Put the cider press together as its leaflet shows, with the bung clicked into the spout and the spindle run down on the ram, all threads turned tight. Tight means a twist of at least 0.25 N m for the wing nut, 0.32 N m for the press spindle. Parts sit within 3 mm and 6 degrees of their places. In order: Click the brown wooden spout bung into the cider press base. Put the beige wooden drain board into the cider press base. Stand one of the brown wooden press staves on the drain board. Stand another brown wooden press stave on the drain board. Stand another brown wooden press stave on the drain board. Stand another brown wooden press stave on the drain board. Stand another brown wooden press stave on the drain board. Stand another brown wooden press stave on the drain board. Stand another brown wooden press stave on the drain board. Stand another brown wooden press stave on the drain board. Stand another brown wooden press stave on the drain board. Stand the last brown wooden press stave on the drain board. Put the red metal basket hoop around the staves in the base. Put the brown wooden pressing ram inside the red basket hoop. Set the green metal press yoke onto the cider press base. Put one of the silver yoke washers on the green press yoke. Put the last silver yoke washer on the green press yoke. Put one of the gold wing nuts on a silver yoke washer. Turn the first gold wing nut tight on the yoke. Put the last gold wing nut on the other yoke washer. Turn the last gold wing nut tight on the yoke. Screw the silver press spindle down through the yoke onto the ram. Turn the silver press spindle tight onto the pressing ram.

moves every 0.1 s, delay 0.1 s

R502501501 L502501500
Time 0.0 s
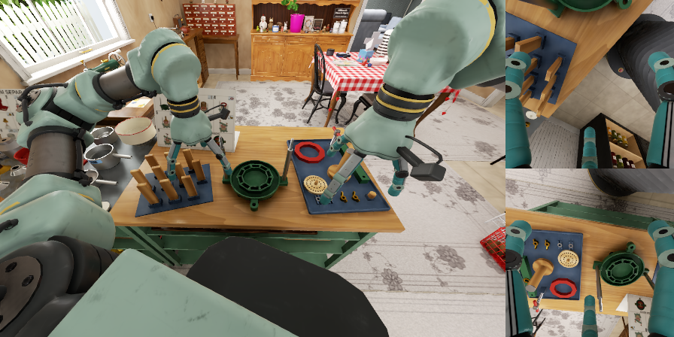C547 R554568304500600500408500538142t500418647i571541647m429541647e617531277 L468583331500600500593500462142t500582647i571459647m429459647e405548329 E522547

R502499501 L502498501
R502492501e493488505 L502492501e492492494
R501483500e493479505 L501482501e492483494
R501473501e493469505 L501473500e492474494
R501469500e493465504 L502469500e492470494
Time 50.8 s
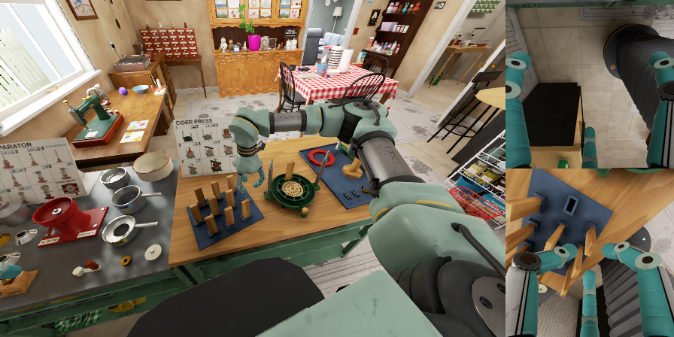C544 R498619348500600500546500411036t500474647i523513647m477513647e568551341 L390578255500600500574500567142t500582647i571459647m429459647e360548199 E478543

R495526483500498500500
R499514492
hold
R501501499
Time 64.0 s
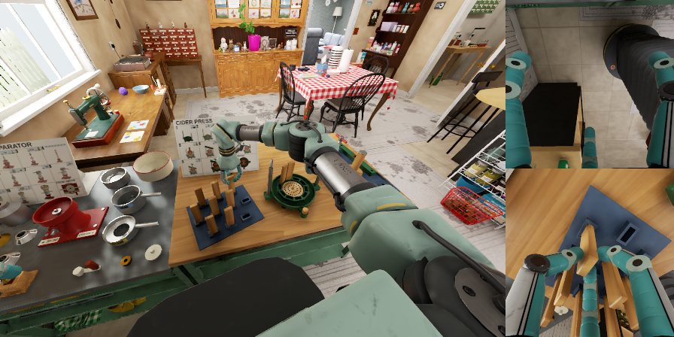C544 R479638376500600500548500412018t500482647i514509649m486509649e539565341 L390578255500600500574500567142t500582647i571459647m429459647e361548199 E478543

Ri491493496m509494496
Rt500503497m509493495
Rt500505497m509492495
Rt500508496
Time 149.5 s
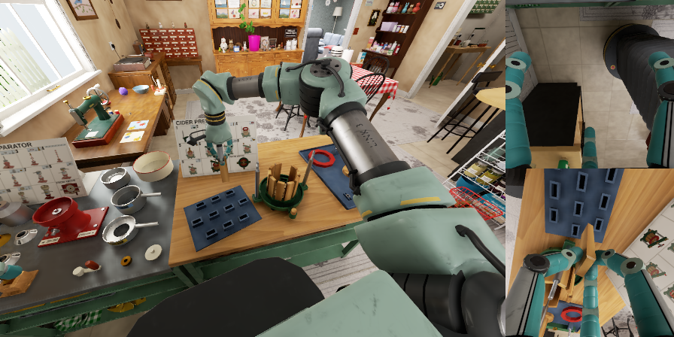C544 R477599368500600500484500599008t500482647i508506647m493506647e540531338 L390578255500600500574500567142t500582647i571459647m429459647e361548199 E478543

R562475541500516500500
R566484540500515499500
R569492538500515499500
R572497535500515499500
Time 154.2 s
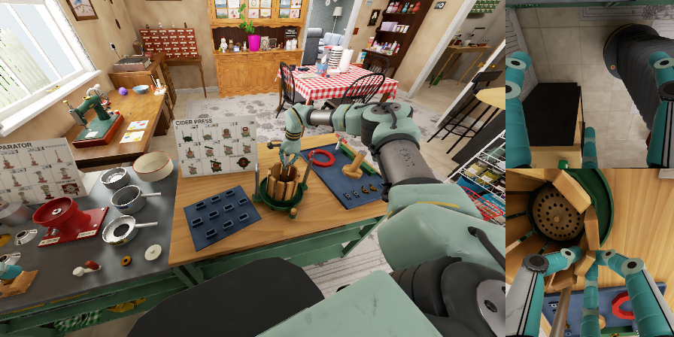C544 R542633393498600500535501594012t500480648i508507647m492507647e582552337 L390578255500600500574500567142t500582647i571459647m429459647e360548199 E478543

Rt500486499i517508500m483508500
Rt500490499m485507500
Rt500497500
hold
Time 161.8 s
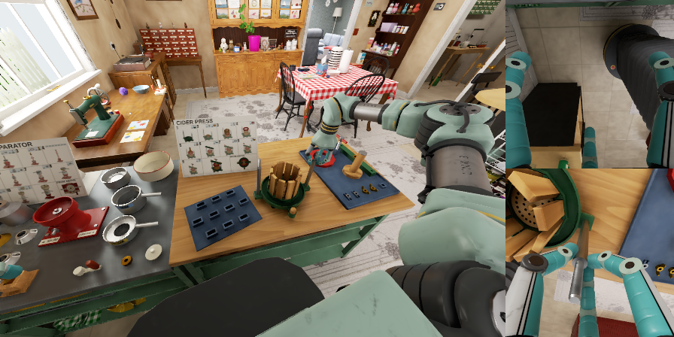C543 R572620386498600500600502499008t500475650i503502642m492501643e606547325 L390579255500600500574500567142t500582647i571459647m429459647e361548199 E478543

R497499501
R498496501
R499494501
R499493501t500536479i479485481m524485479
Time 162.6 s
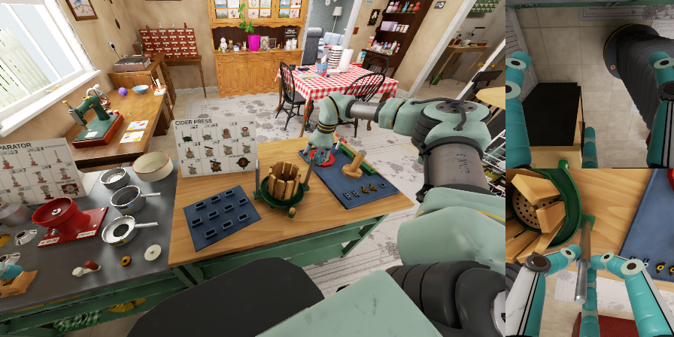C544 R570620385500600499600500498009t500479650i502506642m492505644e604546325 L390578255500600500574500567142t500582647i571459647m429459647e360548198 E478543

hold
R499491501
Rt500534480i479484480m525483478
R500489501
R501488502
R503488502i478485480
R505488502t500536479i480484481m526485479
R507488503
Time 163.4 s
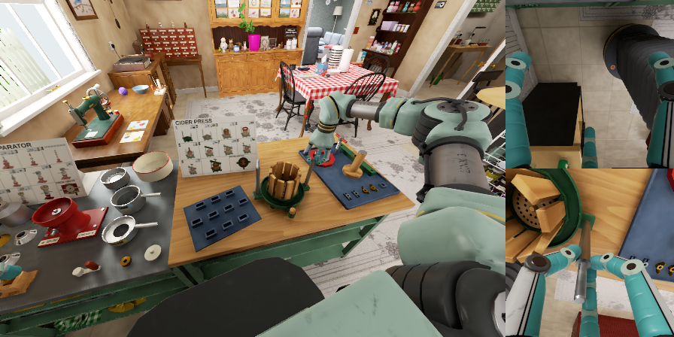C544 R570620385500600499600500498009t500479650i502506642m491505644e604546324 L390578255500600500574500567142t500582647i571459647m429459647e360548198 E478543

R509488503
R510488503
R510489503
R510490503
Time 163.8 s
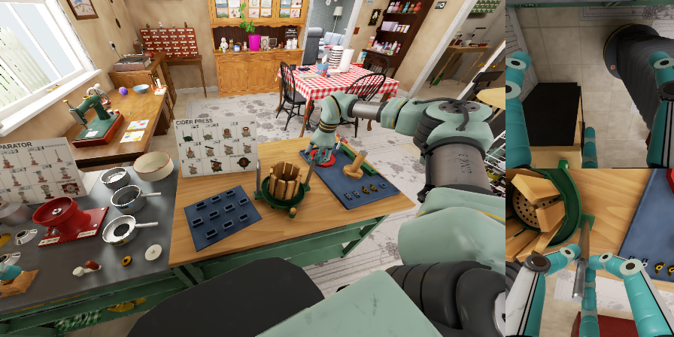C544 R572619385500600499600500499008t500478650i502504642m491504644e605546324 L390578255500600500574500567142t500582647i571459647m429459647e361548198 E478543

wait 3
R510491502t500540475i479486479m528486476
R511491503t500541475i478485478m528486475
R513491503
R515491503
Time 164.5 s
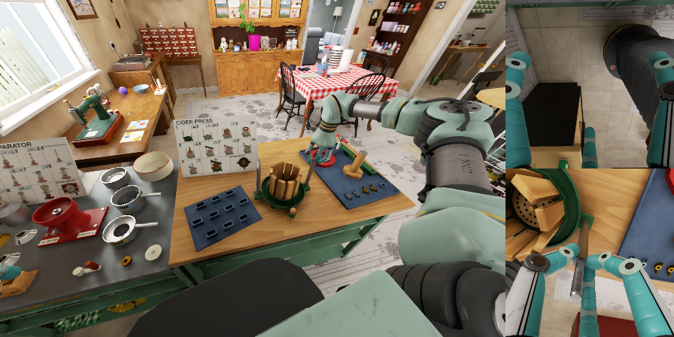C544 R572619385500600499600500499008t500477651i502502642m492503644e606546324 L390578255500600500574500567142t500582647i571459647m429459647e361548198 E478543

R517491503
R518492504
R518494502i479489480
R512498498t500528481i487495490m521483479
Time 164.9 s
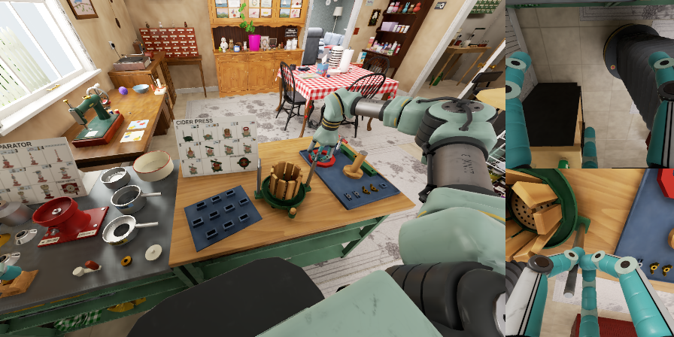C544 R575617387500600500600500498001t500489646i494495634m498506641e607545323 L390579255500600500574500567142t500582647i571459647m429459647e361548198 E478543

R507498500t500519487i502500506m512483487
R505499500i506503510m505486493
R504499501t500517489i503502508m507485492
R505499500t500512494i505504510m502487498
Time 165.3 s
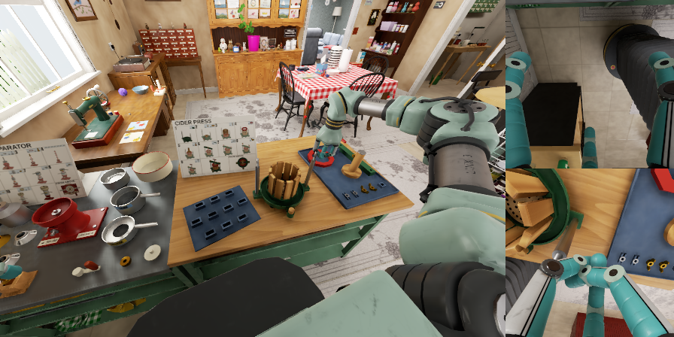C544 R577617388500600500600500498011t500503640i481488623m514503632e605545324 L390578255500600500574500567142t500582647i571459647m429459647e360548199 E478543

R505498500t500504499i511508515m494492505
Rt500492506i523515521m481499513
R502498499
hold
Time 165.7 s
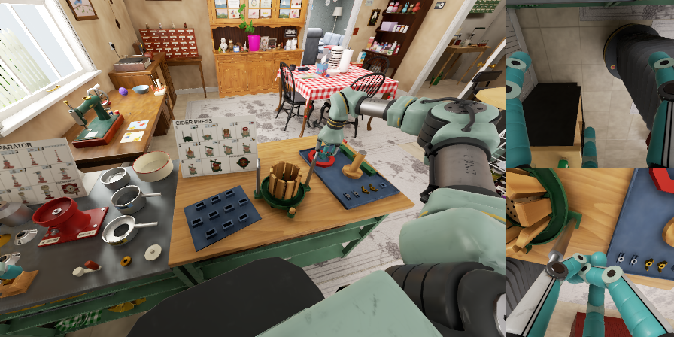C544 R579617388500600500600500498008t500501644i482488630m513504637e606546323 L390578255500600500574500567142t500582647i571459647m429459647e360548199 E478543

Rt500501499m491496504
hold
hold
hold
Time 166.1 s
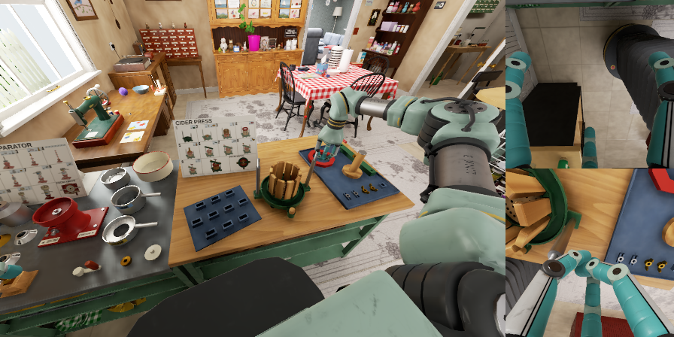C544 R579617388500600500600500498001t500494648i489495637m499507647e606546323 L390578255500600500574500567142t500582647i571459647m429459647e360548199 E478543

hold
Rt500505498i513506509m501494498
Ri513505509
hold
Rt500504498
Ri514506509
hold
hold
Ri513505509
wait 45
R502496499m501495498
R504492499t500501498i517507509m498497499
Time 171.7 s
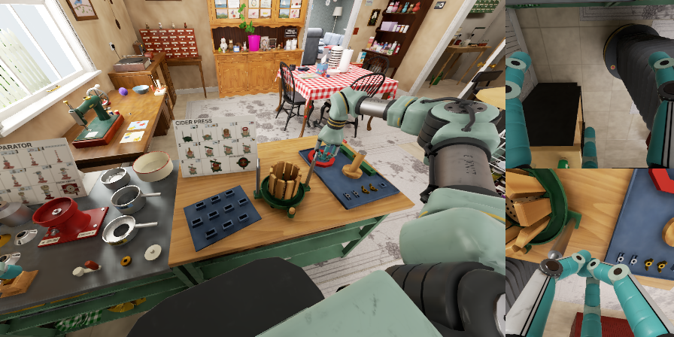C544 R579617388500600500600500498002t500493648i489496637m497507647e606546324 L390578255500600500574500567142t500582647i571459647m429459647e360548199 E478543

R507485500t500495498i522510509m493500499
R509479500t500492499i525512510m490502500
R508472497t500494499
R504467493501498499500m496499499
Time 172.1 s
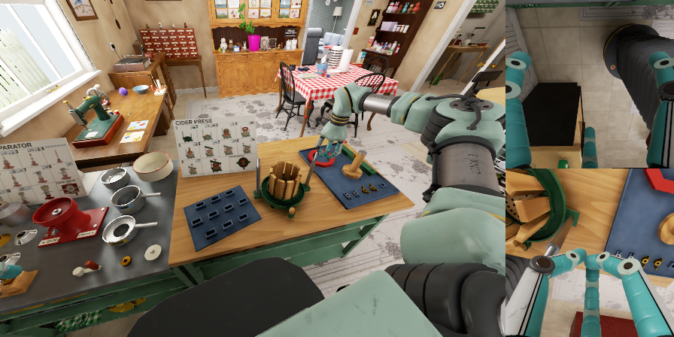C544 R581613388500600500600500498007t500486647i506504644m490509647e606544323 L390578255500600500574500567142t500582647i571459647m429459647e360548199 E478543

R495465480502495497500m498499500
R484466467504492495500
R470470453505489493500
R458476446507487492500
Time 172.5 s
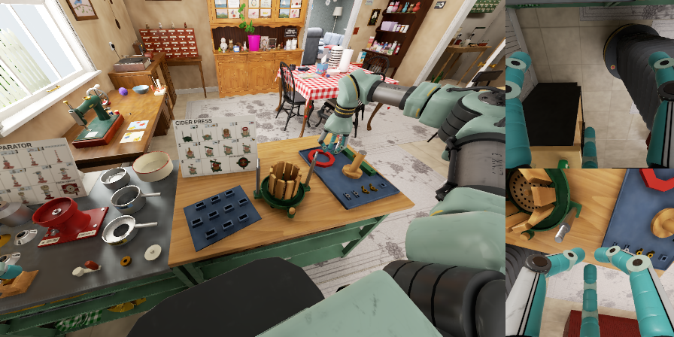C544 R579602382503600503600497504015t500484647i513508647m487508647e610540319 L390578255500600500574500567142t500582647i571459647m429459647e360548198 E478543

R446484447507485491500
R437491451507484490500
R429495456506484490500
R426499458505484489500
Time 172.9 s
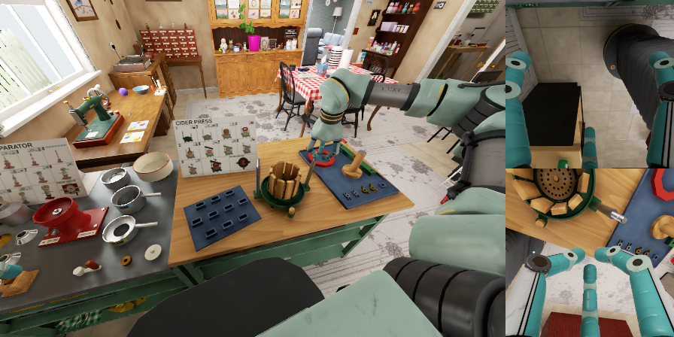C543 R561597366513598513597485520015t500484647i514508647m487508647e612536316 L390578255500600500574500567142t500582647i571459647m429459647e360548199 E478543

R427504461505485489500
R431511465505485489500
R440525473505485489500
R449540482504485488500
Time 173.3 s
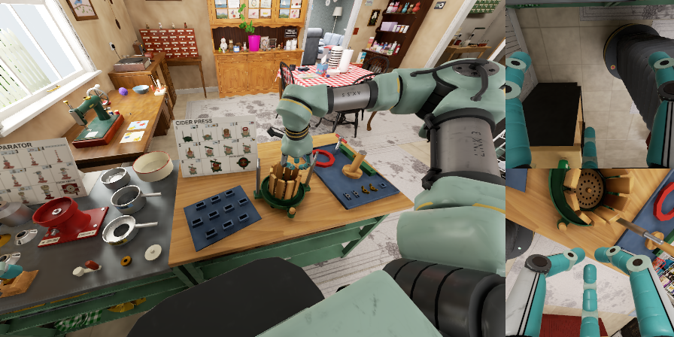C544 R538599354523595522589471535015t500484647i514508647m487508647e596529327 L390578255500600500574500567142t500582647i571459647m429459647e360548199 E478543

R459557491504485487500
R465569498503485487500
R468576502503485487500
R470577503503485487500
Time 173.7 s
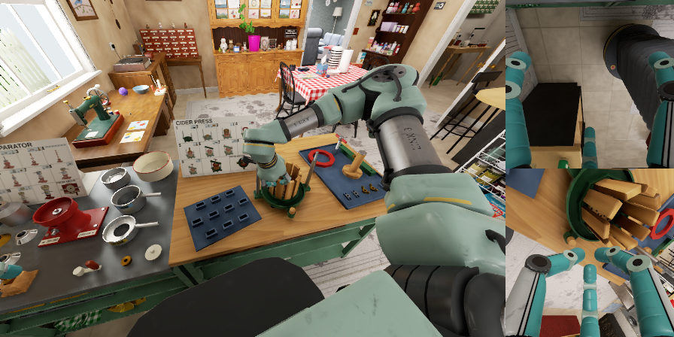C543 R524617352532589531576456548015t500484647i514508647m487508647e572534337 L390578255500600500574500567142t500582647i571459647m429459647e360548199 E478543

R472572502503487488500
R477563501503489490500
R483548500502492493500
R490532500501494496500
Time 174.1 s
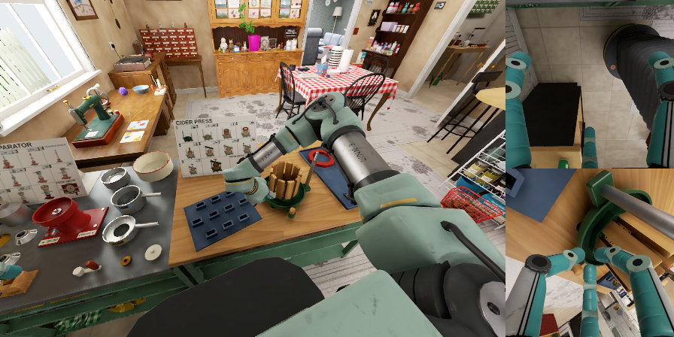C544 R515641353540583538562445556015t500484647i514508647m487508647e549549342 L390578255500600500574500567142t500582647i571459647m429459647e361548199 E478543

R496517500
hold
hold
hold
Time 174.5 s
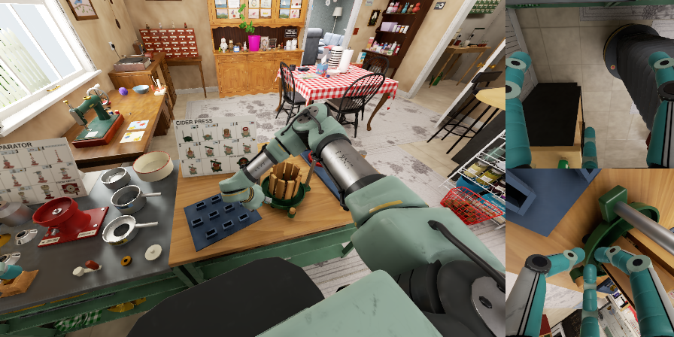C544 R513647353541582540558443558015t500484647i514508647m487508647e543555342 L390578255500600500574500567142t500582647i571459647m429459647e361548199 E478543

hold
R502502500t500504500i496498500m504497500
R504506501t500505500m505497500
R506512503t500505500i495497500m505497500
R507517504t500505500i495497500m506497499
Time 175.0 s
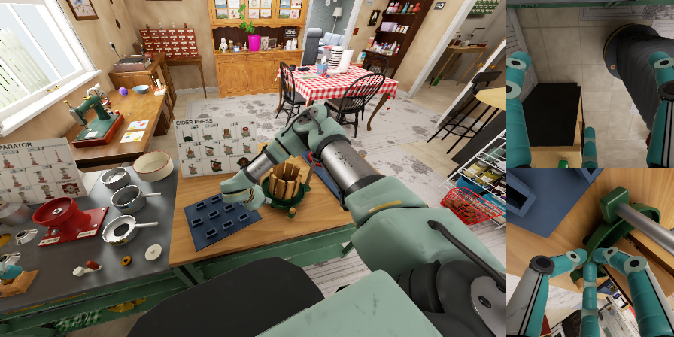C544 R513649353540582540558443558008t500488647i511506647m490506647e543556342 L390578255500600500574500567142t500582647i571459647m429459647e361548199 E478543

R508521505t500505500i495497500m505497500
R508522505t500505500i495497500m504497500
R507520506t500505498i494496497m506496497
R508517505t500505497i493496496m507496496
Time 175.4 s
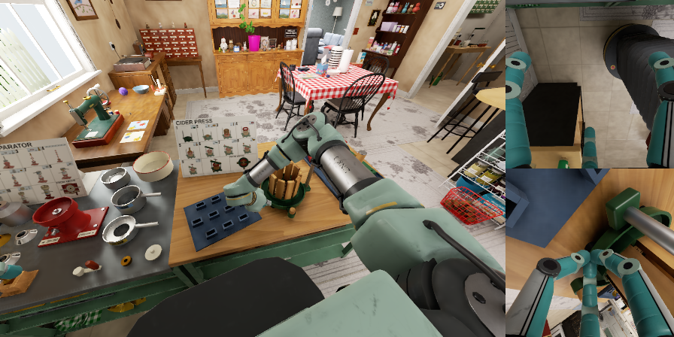C544 R515656355540582540558443558000t500492648i507504648m493504648e544561342 L390578255500600500574500567142t500582647i571459647m429459647e361548199 E478543

R508511505t500506497i493496496m507496496
R508506505
R508502505
R508500505
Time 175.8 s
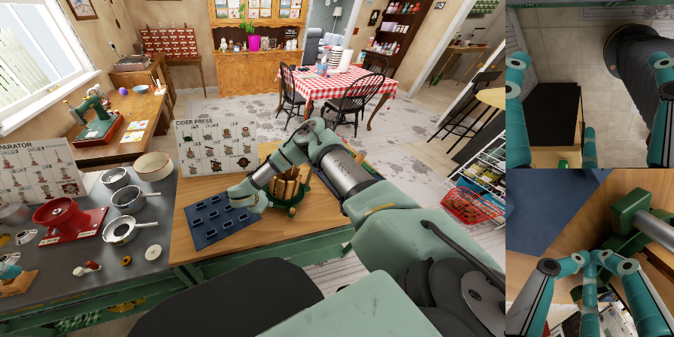C544 R518660357540582540558443558000t500493647i507504648m494504648e545564342 L390578255500600500574500567142t500582647i571459647m429459647e361548199 E478543

R508499505
R507498505
R508498506t500505498
R510499507t500505497i494498497
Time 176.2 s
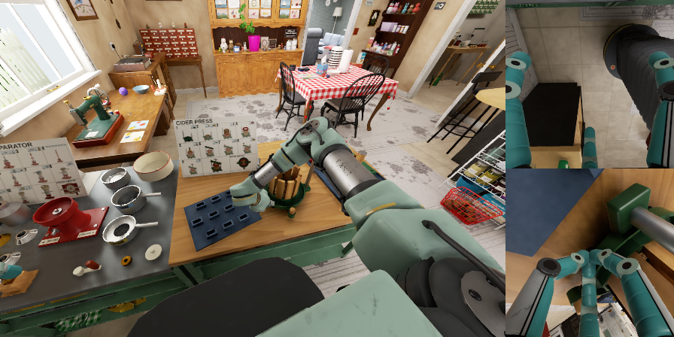C543 R519660358540582540558443559000t500492648i507502647m494502647e547564342 L390578255500600500574500567142t500582647i571459647m429459647e361548199 E478543

R511499508m506499497
R513500509
R514500510501501499500m506502498
R515500511i494502498m506503498
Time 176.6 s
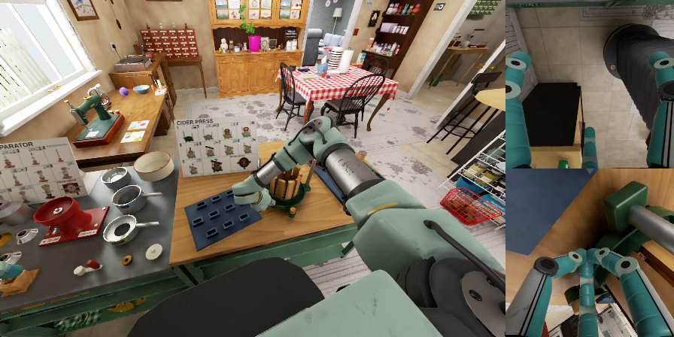C543 R521660360539583540558444559001t500489648i507498646m494498646e550564343 L390579256500600500574500567142t500582647i571459647m429459647e361548200 E478543

R515501511t500508496
R515501511t500508496m505505498
R515501511i495505499m505507499
Rt500509496i495506499
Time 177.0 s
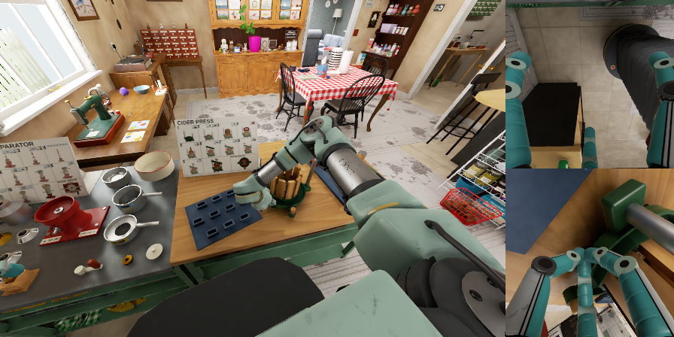C543 R522659361540583540558444559004t500486649i507495645m494495645e551563343 L391579256500600500574500567142t500582647i571459647m429459647e362548201 E478543

hold
R514502510t500509496
Rm504510500
Rt500509496
R512502508i495508500
R509502506t500509496i496508500
R505502502
R499502497t500508497i496508500m503511501
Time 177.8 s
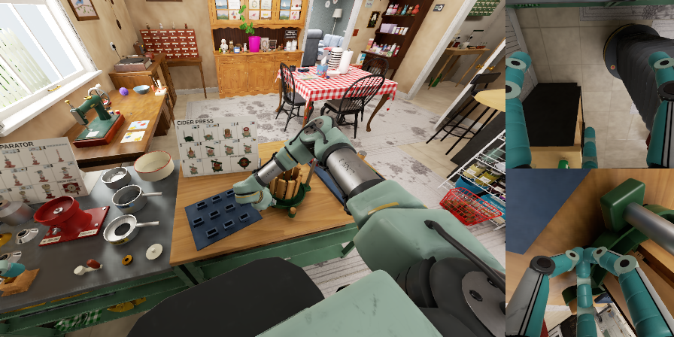C543 R522659361540582540558443559005t500485649i506495644m494494644e551563343 L391579256500600500574500567142t500582647i571459647m429459647e362548201 E478543

R494501492t500507497
R491500488501502500500t500506497m503508500
R494499483500505500500i496503499
R502499478500509499500
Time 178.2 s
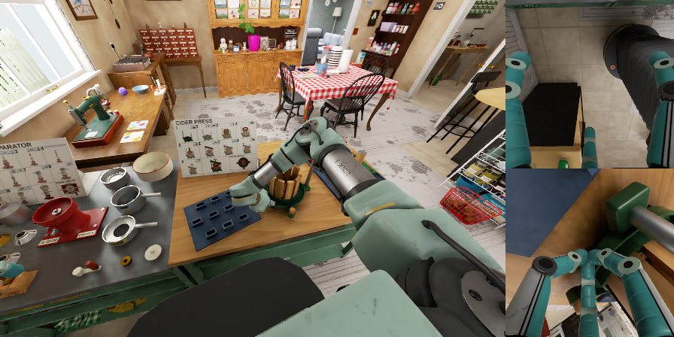C544 R519660358541582540558443558000t500490647i506502646m494502645e546564342 L390578256500600500574500567142t500582647i571459647m429459647e361548199 E478543

R513499476501513498500
R522499476501516497500t500499501i500501501m499503501
R527499479502518497500
R532500483502519497500t500501500
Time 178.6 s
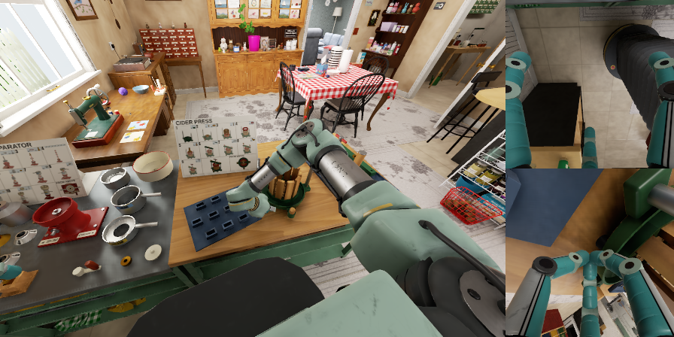C543 R521660351547581536564441550001t500491646i506504646m493505646e545565342 L390578255500600500574500567142t500582647i571459647m429459647e361548199 E478543

R533500487503518497500t500502500m500502500
R532500489503516496500t500503500i499500499m500501500
R528499493502512497500t500503500i500500499m499501500
R522499497501508498500t500508495i487493491m511493492
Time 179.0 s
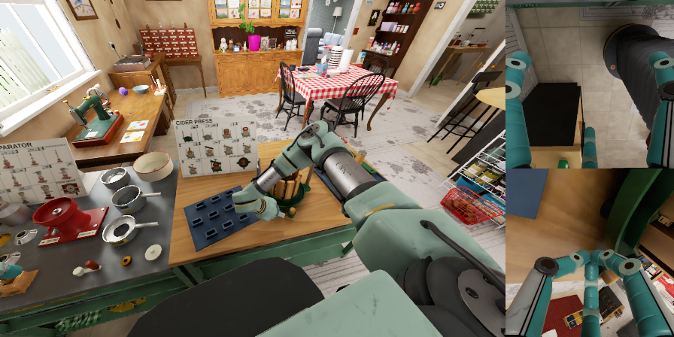C544 R531660345556578527570437534003t500492647i507505647m492508647e549567342 L390578255500600500574500567142t500582647i571459647m429459647e360548199 E478543

R517499500t500518487i475485479m524485480
R513499501t500520485i473484475m526484477
R511499501t500513491i480489484m517490486
R510499501t500506496i488493492m509494494
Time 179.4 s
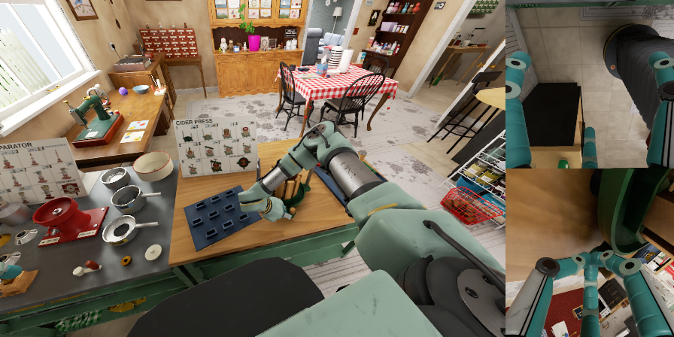C544 R538660345560577524571436529000t500495645i505504645m495505644e553567342 L390578255500600500574500567142t500582647i571459647m429459647e361548199 E478543

R511499501t500500499i496499498m501499499
R512500501t500499500i499502500m498502501
R514500501t500500499
R516501501t500501499i498503500
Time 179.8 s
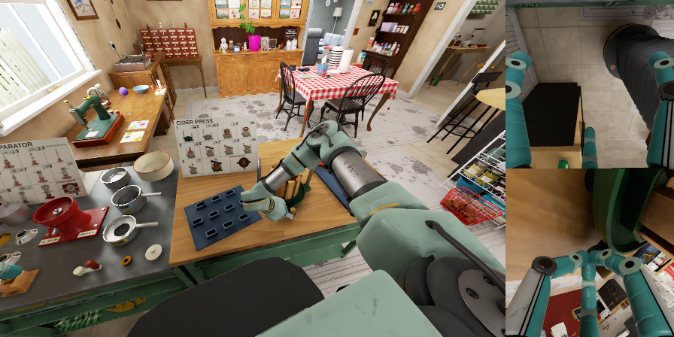C543 R540660345559577524571436529000t500491646i506502645m494501643e556566342 L390579255500600500574500567142t500582647i571459647m429459647e361548199 E478543

R518501502
R519502502e511503499
R520502502m498507503e511503499
R519503501e509503499
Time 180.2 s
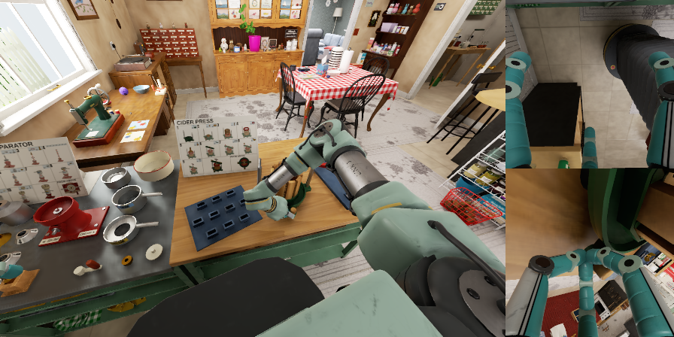C543 R541659346558577524572437529002t500488646i507498644m494497641e558565342 L391579255500600500574500567142t500582647i571459647m429459647e362548200 E478543

R518503501e507503499
hold
hold
hold
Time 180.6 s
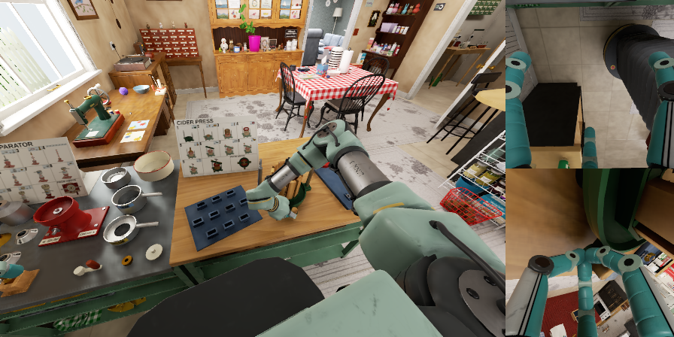C543 R543659346558578524572437529003t500487647i508497643m494496640e560566342 L391579256500600500574500567142t500582647i571459647m429459647e362548200 E478543

hold
R514503500
R516503501
R518503501
R519503502
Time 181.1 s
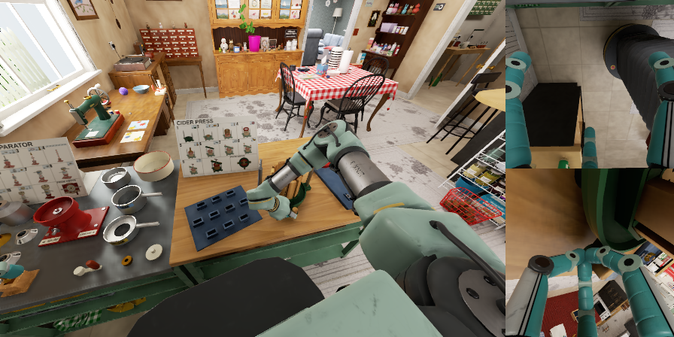C543 R544659346558578524572437529004t500487647i508497643m494496640e561566342 L391579255500600500574500567142t500582647i571459647m429459647e362548200 E478543

R520503502m498510504
R521503502
R521503502
R522503502
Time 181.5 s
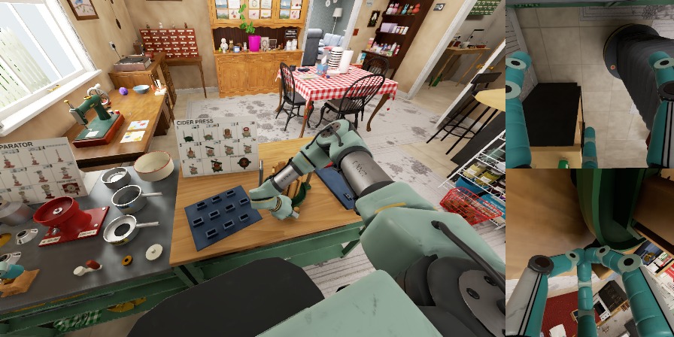C543 R546659347558578524572437529004t500487647i508496643m493496640e563566342 L391579256500600500574500567142t500582647i571459647m429459647e362548200 E478543

R522503503
R522503503t500504498
R521503503
R519503502
